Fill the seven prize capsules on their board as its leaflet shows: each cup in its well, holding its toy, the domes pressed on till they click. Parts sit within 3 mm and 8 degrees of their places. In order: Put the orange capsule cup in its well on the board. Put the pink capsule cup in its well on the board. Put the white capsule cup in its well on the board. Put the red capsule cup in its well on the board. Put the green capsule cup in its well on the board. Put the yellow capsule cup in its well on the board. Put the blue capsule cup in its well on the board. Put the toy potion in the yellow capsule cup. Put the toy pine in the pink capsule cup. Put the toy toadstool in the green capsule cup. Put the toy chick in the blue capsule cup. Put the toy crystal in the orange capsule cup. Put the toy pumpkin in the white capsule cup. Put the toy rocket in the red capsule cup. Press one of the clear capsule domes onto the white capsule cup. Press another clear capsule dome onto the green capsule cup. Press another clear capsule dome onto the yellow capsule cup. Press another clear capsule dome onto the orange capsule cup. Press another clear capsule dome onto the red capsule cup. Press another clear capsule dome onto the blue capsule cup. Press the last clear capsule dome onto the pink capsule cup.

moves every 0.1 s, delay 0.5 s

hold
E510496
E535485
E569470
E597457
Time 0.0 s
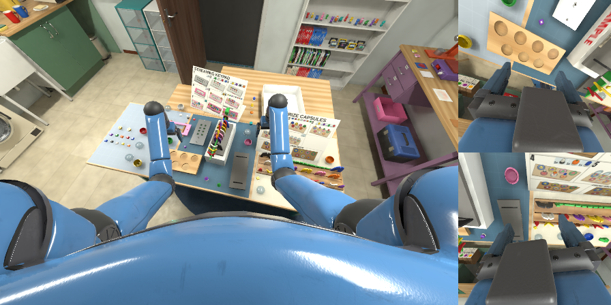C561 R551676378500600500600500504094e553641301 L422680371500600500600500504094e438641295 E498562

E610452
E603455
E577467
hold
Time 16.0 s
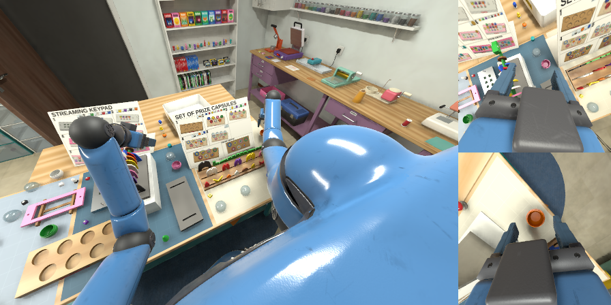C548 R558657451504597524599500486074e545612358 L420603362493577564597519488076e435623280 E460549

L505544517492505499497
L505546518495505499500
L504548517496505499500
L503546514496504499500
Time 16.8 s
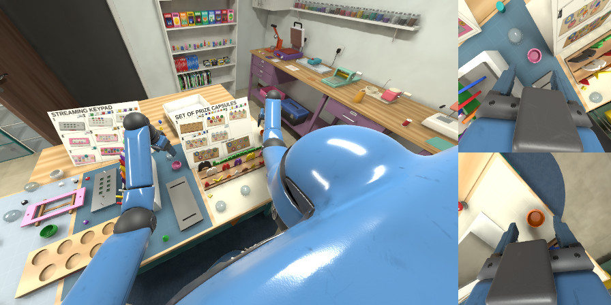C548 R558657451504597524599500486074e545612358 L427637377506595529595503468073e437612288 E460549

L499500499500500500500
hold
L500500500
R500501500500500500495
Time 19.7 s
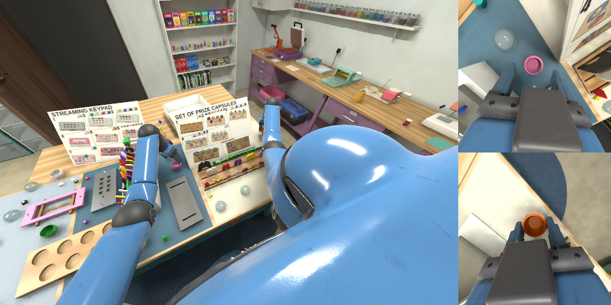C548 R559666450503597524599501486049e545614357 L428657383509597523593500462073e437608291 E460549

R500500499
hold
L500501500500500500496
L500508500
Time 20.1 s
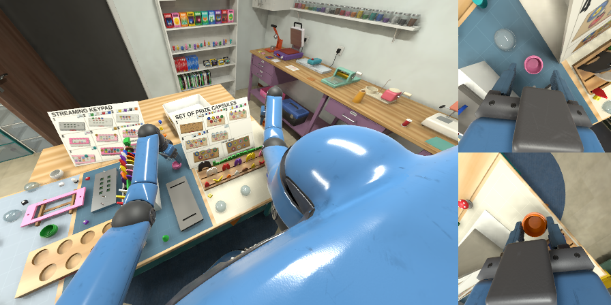C548 R559652451503597524599501486049e546612359 L428657383509597523593500462073e437608291 E460549

L500515500500500500493
L500519500
L500519500
L500517500
L500516500
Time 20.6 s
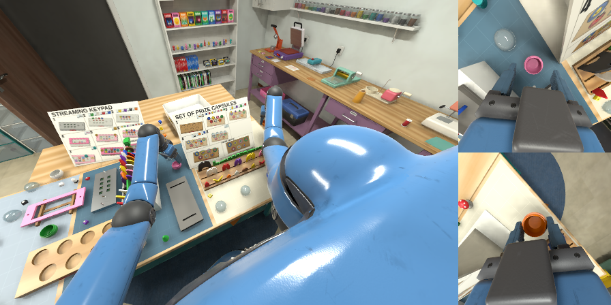C548 R559652450503597524599501486049e546612359 L428657383509597523593500462073e437608291 E460549

L500514500
L500511499
L500506500
hold
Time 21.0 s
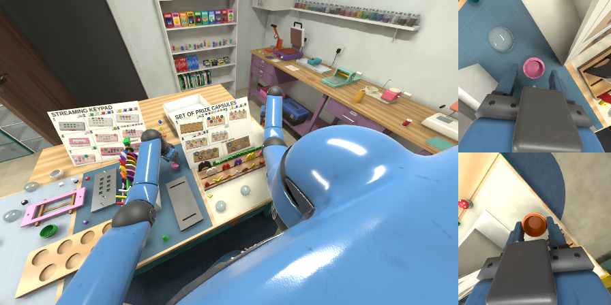C548 R559652450503597524599501486049e546612359 L428665383509597523593500462066e437608291 E460549

L500499500
L500499499500500500481
hold
hold
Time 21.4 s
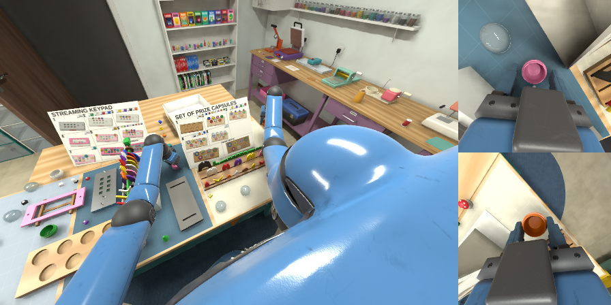C548 R559652450503597524599501486049e546612359 L428671383509597523593500462066e437607291 E460549

hold
hold
L500500500
L500498500
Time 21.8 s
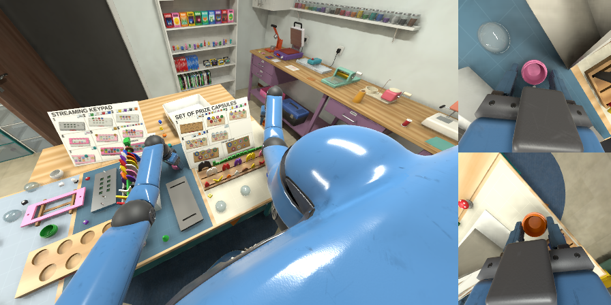C548 R559652450503597524599501486049e546612359 L428672383509597523593500462066e437607291 E460549

L500490500
L500479500
L500468500
L500461499
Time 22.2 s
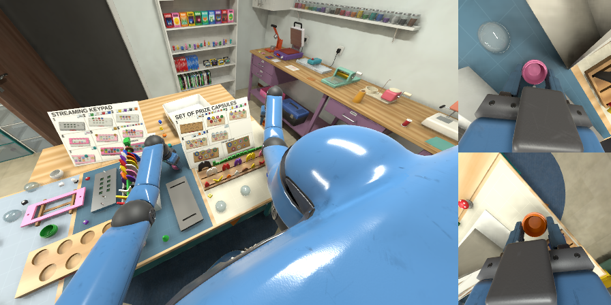C548 R559652450503597524599501486049e546612359 L428672383509597523593500462050e437607291 E460549

L500464499
L500474500
L500487500
hold
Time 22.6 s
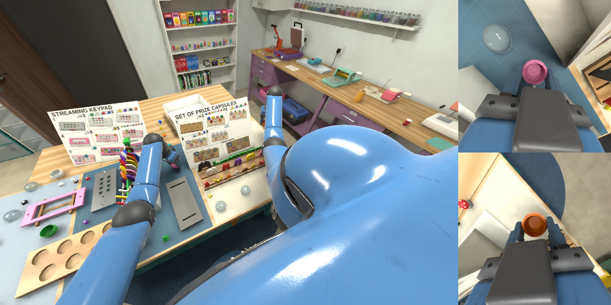C548 R559652450503597524599501486049e546612359 L428667383509597523593500462049e437608291 E460549

hold
R500487500502500499500 L497490493501499500500
R500472500503500499500 L494480485501497500500
R500459500504500500500 L491471477501495500500
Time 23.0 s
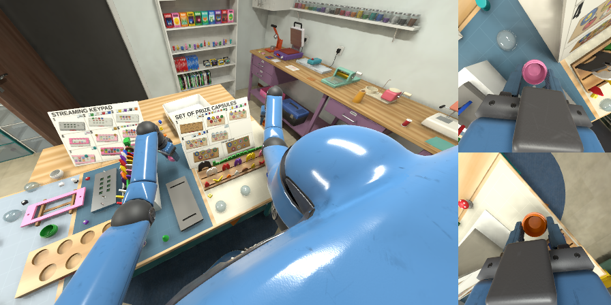C548 R559652450503597524599501486049e545612359 L428653383509597523593500462049e437607291 E460549

R500451500505500500500 L489466472501493500500
R500448501506500499500 L488465472504493501500
R500447501506500499500 L489467475507494502500
R499447500506500499500 L490469479511494502500
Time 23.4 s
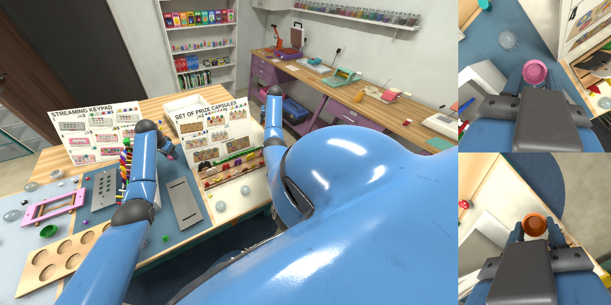C548 R559651450503597524599500486049e545612359 L428651382509597523593500462049e437608290 E460549

R497447499506499499500 L490470481515494503500
R491450495508498499500 L490469481516494504500
R485455490510497499500 L489467479516494503500
R479466486513497498500 L487465477517494503500
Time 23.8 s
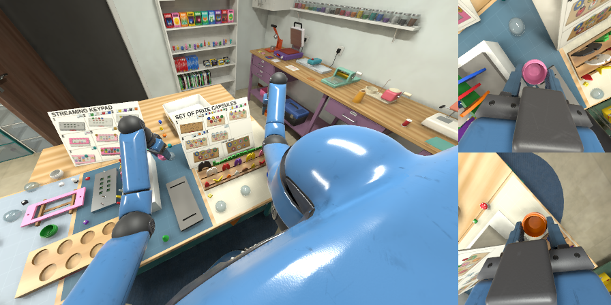C548 R559630451504594533599501486049e546609361 L423636371506596528596502471049e435616285 E460549

R473475482516496498500 L487464476517493503500
R466484477517494499500 L486462475516492503500
R461490473515493499500 L484460474516492503500
R458495471513492499500 L480462473515491503500
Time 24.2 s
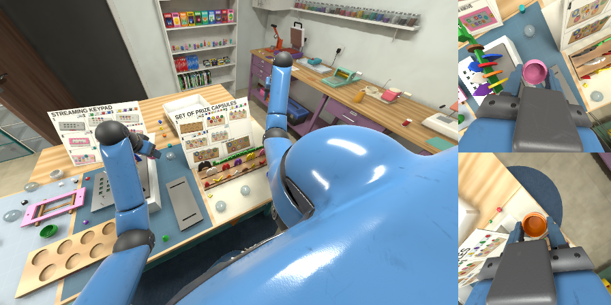C548 R557609451505591541599500487049e545604363 L419624363500589545597510480049e434625278 E460549

R457498469511492500500 L473465473513490502500
R456499468509491500500 L464472474510488501500
R456500469508491500500 L457480476507487500500
R455500469507490501500 L452490481503486498500
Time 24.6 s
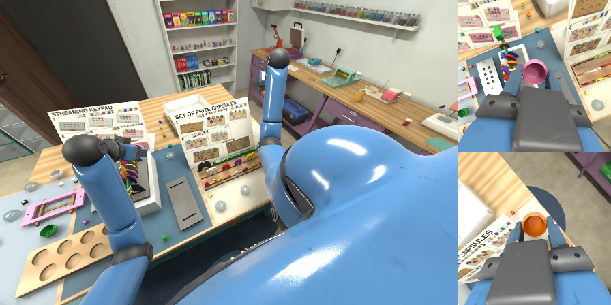C548 R545595442503578562600500494049e540613358 L413607352488573567598519496049e433631271 E460549

R455500468507490501500 L449497484500486496500
R456500468506489501500 L449504486498486495500
R456500468505489501500 L450509486496486494500
R456500467505489502500 L453516484495486494500
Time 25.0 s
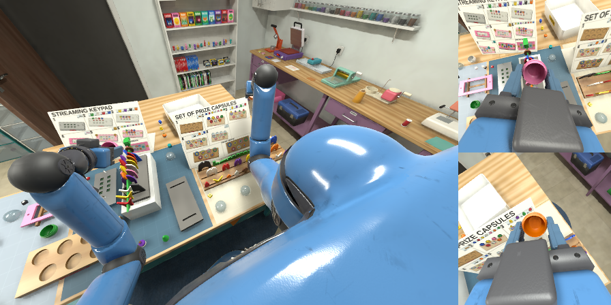C548 R527593429496566575600499506049e531626349 L401592340475558578597521515049e427632268 E460549

R456500467504488502500 L458524480495487493500
R455499467504487501500 L467533476495488493500
R455499466504487501500 L477538474495490493500
R456501466503487502500 L488543473495491492500
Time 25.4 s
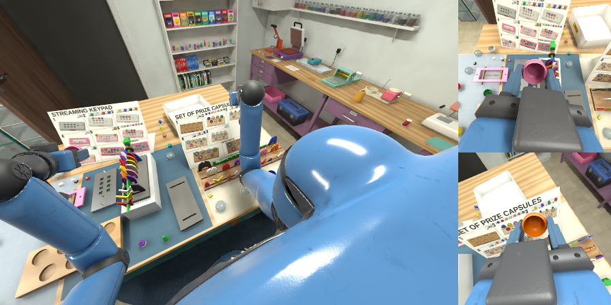C548 R510593416485558580598499519049e523634340 L382589333464558573593517533049e417630265 E460549

R457502466502487501500 L496545473494492492500
R458509467499487500500 L500546473494492492500
R461519469496488498500 L502546473494492492500
R470531474493490495500 L503546474494493492500
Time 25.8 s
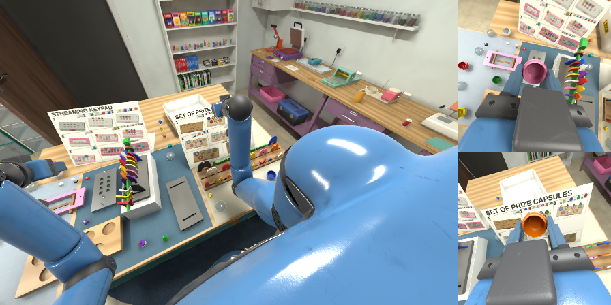C548 R488592400468551580592499538049e515639331 L361600324456568559585510552049e411631260 E460549

R479539481491493494500 L503546474494493492500
R489535490494496497500 L502545474493492491500
R497525497 L503542475493492491500
R500513499500499501500 L503533480494494493500
